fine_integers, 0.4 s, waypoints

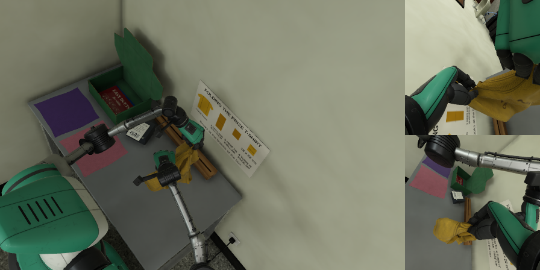R 432 35 405, 20 -1 -98, 40 91 8, 0, tips 14 40 125, 22 50 126, 3 50 126, -13 47 122, -27 49 109. L 587 40 425, 23 1 -97, -29 95 -6, 0, tips 18 -43 123, 20 -59 127, 4 -54 125, -13 -49 122, -27 -51 109. Base. Camera 7 -356 1534, 48 30 -82, 74 -64 19
43216,3493,40492,6185,28771,535,0,1369,4048,12461,2227,5023,12568,315,4950,12622,-1287,4651,12166,-2738,4923,10939,58691,4000,42546,-4403,28802,-369,0,1761,-4312,12322,2020,-5909,12668,391,-5441,12517,-1252,-4877,12198,-2722,-5109,10914,0,0,0

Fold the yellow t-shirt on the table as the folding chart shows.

40743,-1470,37726,6225,28604,522,98,1910,7536,10652,1841,2969,11578,484,3794,12021,-1286,4645,12167,-2733,4919,10939,56205,-925,39658,-4353,28666,-399,0,1619,-5495,11867,1987,-4620,12219,423,-5063,12321,-1252,-4868,12197,-2726,-5195,10915,36,80,1
